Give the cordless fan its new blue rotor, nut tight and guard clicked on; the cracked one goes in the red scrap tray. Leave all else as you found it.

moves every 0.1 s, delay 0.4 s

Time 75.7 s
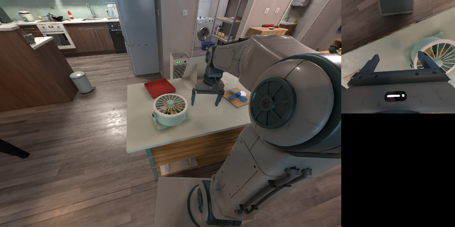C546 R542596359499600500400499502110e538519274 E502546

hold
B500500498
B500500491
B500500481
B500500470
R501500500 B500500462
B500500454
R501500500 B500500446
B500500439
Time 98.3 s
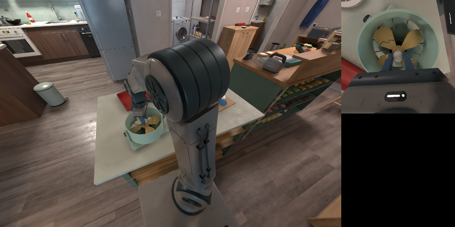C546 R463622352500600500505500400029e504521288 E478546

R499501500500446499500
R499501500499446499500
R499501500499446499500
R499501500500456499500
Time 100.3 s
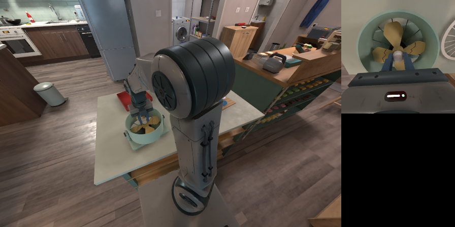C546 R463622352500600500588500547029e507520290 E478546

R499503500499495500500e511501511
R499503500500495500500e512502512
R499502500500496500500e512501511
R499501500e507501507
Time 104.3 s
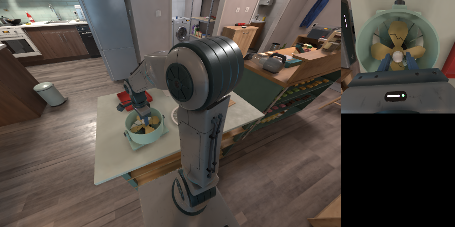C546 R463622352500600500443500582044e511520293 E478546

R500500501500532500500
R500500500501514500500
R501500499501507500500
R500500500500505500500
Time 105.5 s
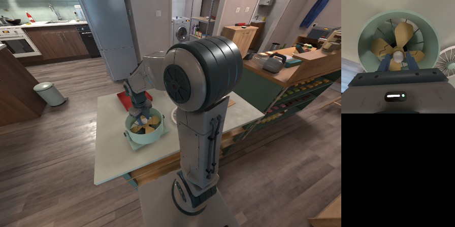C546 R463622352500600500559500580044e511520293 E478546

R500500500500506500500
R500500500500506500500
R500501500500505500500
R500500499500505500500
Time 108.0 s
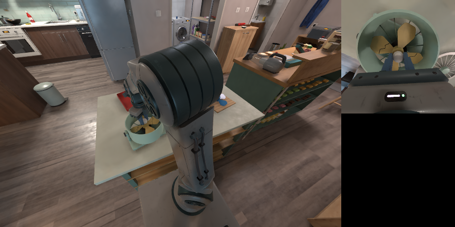C546 R462622352500600500538500593029e502521286 E478546

R500500501499443499500
R500500501500442499500
R500500501500442499500
R500500501500443499500
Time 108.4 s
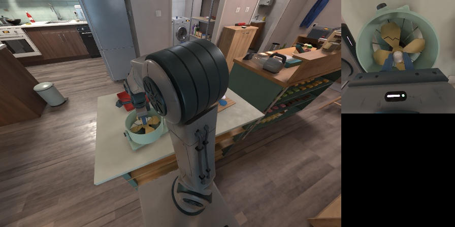C546 R462622352500600500456500590029e504521287 E478546

R500500501500443499500
R500500501500442498500
R499500501500442498500
R499500501500443498500
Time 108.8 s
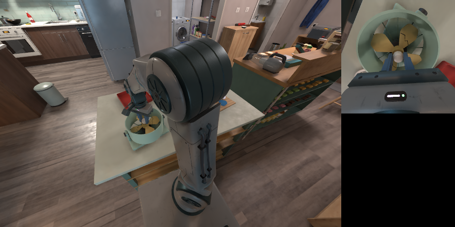C546 R463622352499600500404499527029e505520288 E478546

R499500501500443499500
R499500501500443499500e498500499
R499500501501442499500
R499500501501442499500
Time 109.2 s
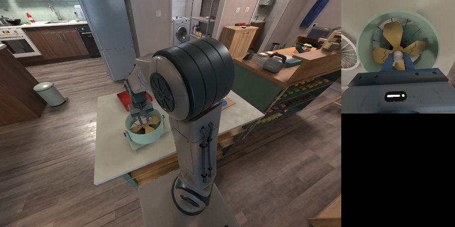C546 R463622352499600500415499447029e506520289 E478546

R499500501500443499500
R499500501500443499500
R499500500500442500500
R499500500500442500500
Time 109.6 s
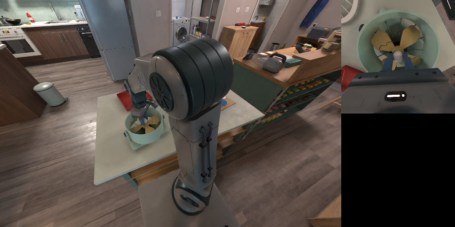C546 R463622352500600500483500402029e506520289 E478546

R499500500500443499500
R499500500500443499500
R499500500500442499500
R499500500499446499500
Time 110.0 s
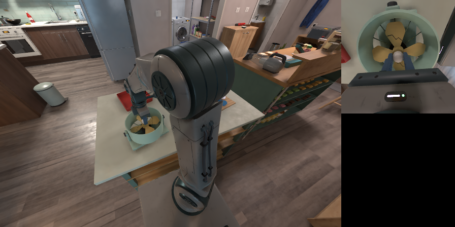C546 R463622352500600500562500421029e506520289 E478546

R499500500500464499500
R500500500500483499500
R500500500500492499500
R500500500500494499500
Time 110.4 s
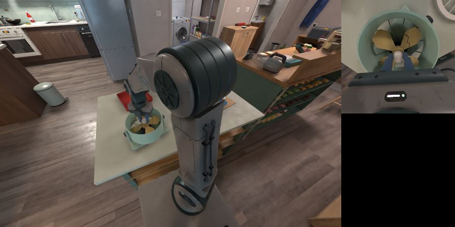C546 R463622352499600500600501493029e507520290 E478546

R500500500500495499500
R500500500500495499500
R500500500500495499500
R500500500500495499500
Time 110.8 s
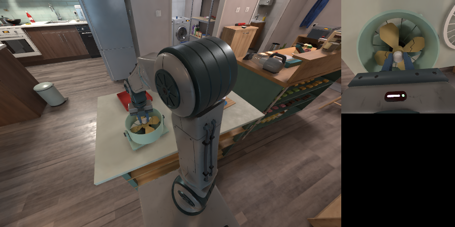C546 R463622352499600500596501529029e508520290 E478546

R500500500500495499500
R500500500500494499500
R500500500500494499500
R500500500500495499500
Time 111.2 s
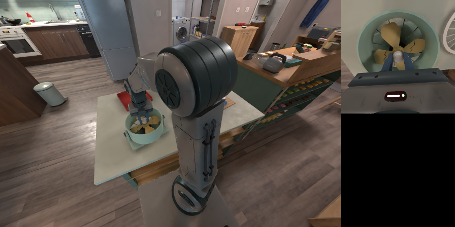C546 R463622352499600500593501536029e508520290 E478546

R500500500500495499500
R500500500500495499500e504500503
R500501500500495499500e507500507
R500502500500494499500e509500509
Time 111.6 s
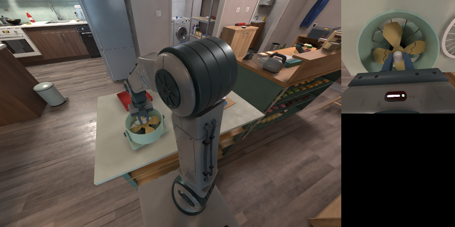C546 R463622352499600500590501543029e508520290 E478546

R500501500500494499500e510500509
R500501500500495499500e510501509
R500502500500495499500e510501510
R500502500500495499500e511501510
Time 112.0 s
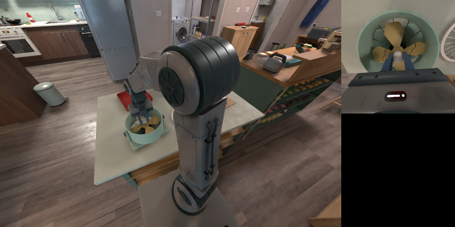C546 R462622352499600500587500550029e509520291 E478546

R500501500500495500500e512501510
R500500500500496500500e509501507
Re504501503
hold
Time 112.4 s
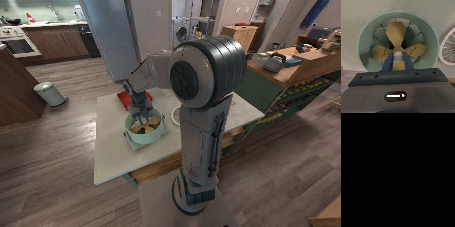C546 R462622352500600500582500557029e513521295 E478546

hold
R500500500500500500515
hold
R500500500500502500500
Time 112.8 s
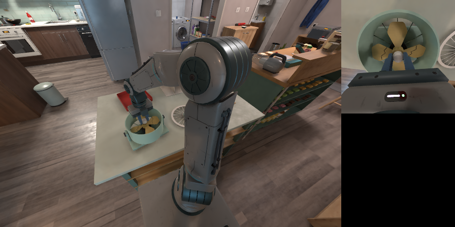C546 R463622352500600500579500561029e517521298 E478546

R500500500500519500500
R500500500500541500500
R500500500500554500500
R500500500500557500500
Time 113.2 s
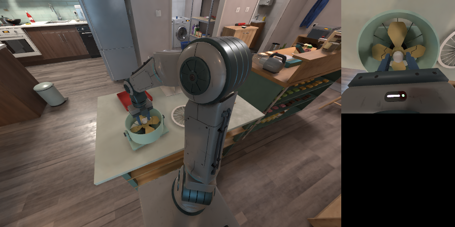C546 R463622352500600500579500561044e517521298 E478546

R500500500500557500500
R500500500500557501500
R500500500501557501500
R501500500500557500500
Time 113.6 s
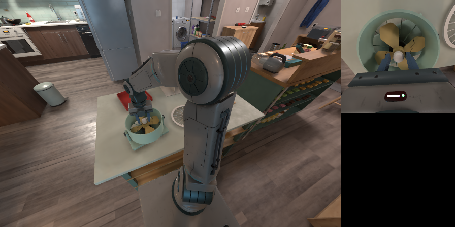C546 R463622352500600500599500516044e516521297 E478546

R500500500500557500500
R500500500500558500500
R500500500500558500500
R500500500500557501500
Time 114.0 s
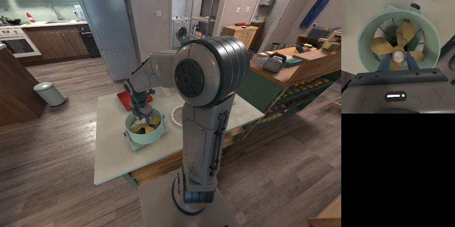C546 R462622352500600500578501438044e515521296 E478546

R500500500500557501500
R500499500500557500500
R500500500500557500500
R500500500500557500500
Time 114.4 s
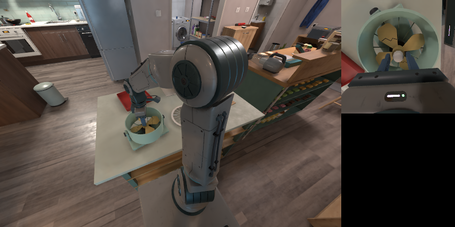C546 R463622352500600500506500400044e514521295 E478546

R500500500500558501500
R500500500500558501500
R500500500500557500500
R500500500500557500500
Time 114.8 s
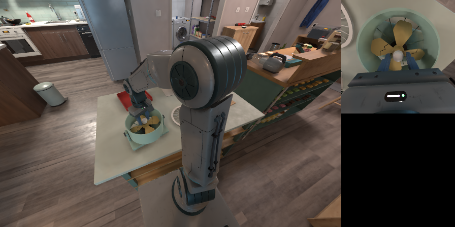C546 R462622352500600500430500429044e513520294 E478546

R500500500500557501500
R501500500500557501500
R501500500500558500500
R500500500500558500500
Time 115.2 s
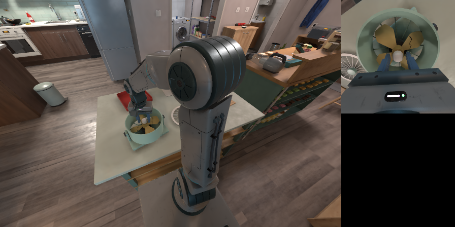C546 R463622352500600500400500505044e512520294 E478546

R500500500501557500500
R500500500501557500500
R500500500500557501500
R500500500500556501500
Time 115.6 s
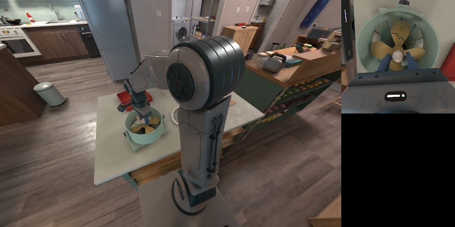C546 R463622352500600500437500577044e512520293 E478546

R500500500500540500500
R500500500500520500500
R500500500500509500500
R500500500500506500500
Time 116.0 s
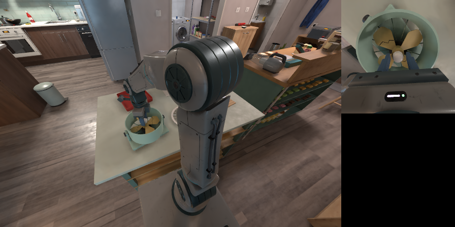C546 R463622352500600500515500599044e511520293 E478546

R500500500500505500500
R500500500500505500500
R500500500500505500500
R500500500500505500500
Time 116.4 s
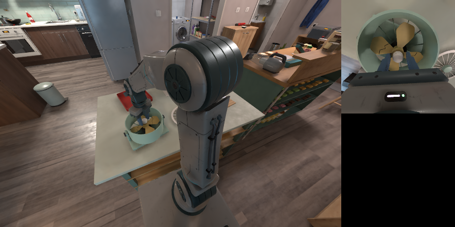C546 R463622352500600500552500585044e511520293 E478546

R500500500500505500500
R500499500500505500500
R500500500500505500500
R500500500500505500500
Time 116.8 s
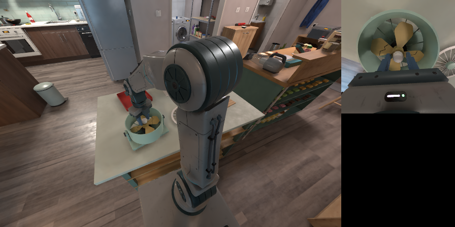C546 R463622352500600500559500581044e511520293 E478546

R500500500500505500500
R500500500501506500500e496499496
R501501500500506500500
R500501499500505500500
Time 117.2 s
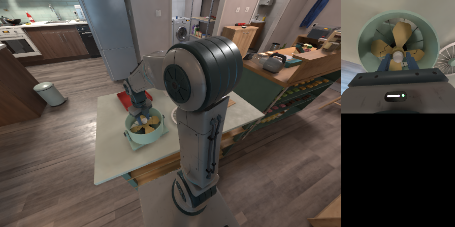C546 R463622352500600500565500576044e511520293 E478546

R501500501500505500500
R499499499500505500500
R500500499500506500500e485501489
R500501500500505500500e484502488
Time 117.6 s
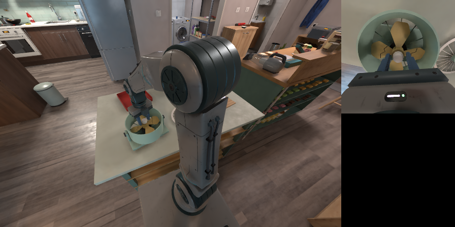C546 R462622352500600500571500571044e510520292 E478546

R500499500501505500500e485502488
R500497500501504500500
hold
R501500501
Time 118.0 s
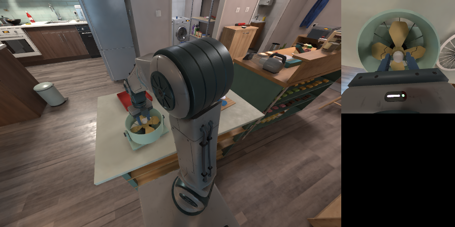C546 R463622352500600499576501565044e505521289 E478546

hold
R500500500500500500460
R500500500500500500460
R500500500500500500468
